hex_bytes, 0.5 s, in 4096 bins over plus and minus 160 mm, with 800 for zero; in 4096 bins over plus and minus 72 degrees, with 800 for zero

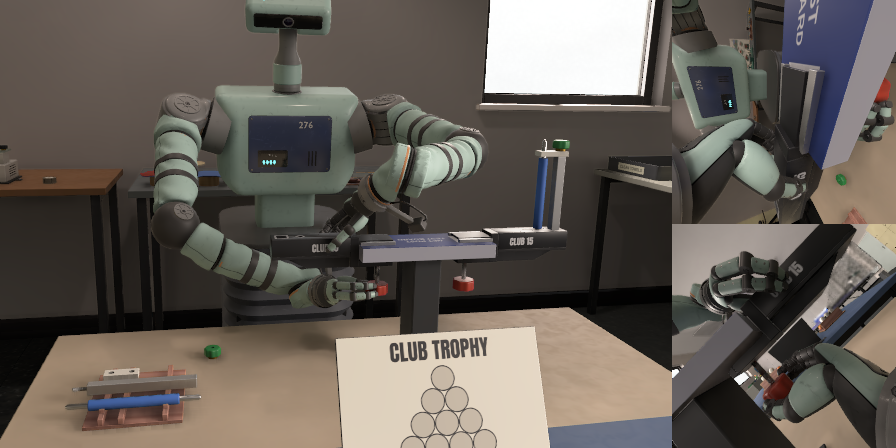R 76 362 1102, 93 -15 -32, -34 -14 -93, 33, tips 13 17 104, 18 63 105, 4 62 105. L -8 278 1085, -65 75 -12, 18 0 -98, 34, tips 12 -13 105, 16 -59 105, 4 -60 105. Base. Camera 498, 0 22 98, 100 -2 0

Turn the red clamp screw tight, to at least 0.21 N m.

7E882C809D7C8CC8D0C6D8008008007F57F38007FA7F28007FC800802800800800C31800800800800800800800800800800800800
